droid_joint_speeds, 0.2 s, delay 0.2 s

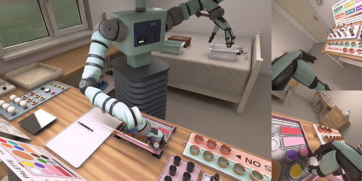R joints 25 40 -27 81 -128 67 118, 486 -242 41, 0 0 -100, 55 83 0, 21, tips 13 23 104, 21 57 105, 5 57 105. L joints 113 79 -88 132 -127 86 -124, 418 177 411, 0 0 -100, -100 0 0, 81, tips 13 10 103, 18 -89 104, 3 -90 105. Torso joints 324. Base. Camera 863 -554 642, -73 43 -53, 53 85 -4

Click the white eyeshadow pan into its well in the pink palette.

[-0.01, -0.03, -0.01, -0.04, 0.00, -0.03, -0.02, 0.91, -0.004, -0.039, 0.013, 0.004, 0.020, 0.006, -0.003, 0.022, 0.011, 0.00, 0.00, 0.00, 0.00, 0.00, 0.00, 0.00, 0.00, 0.000, 0.000, 0.000, 0.000, 0.000, 0.000, 0.000, 0.000, 0.000, 0.000, 0.000, 0.000, 0.00]
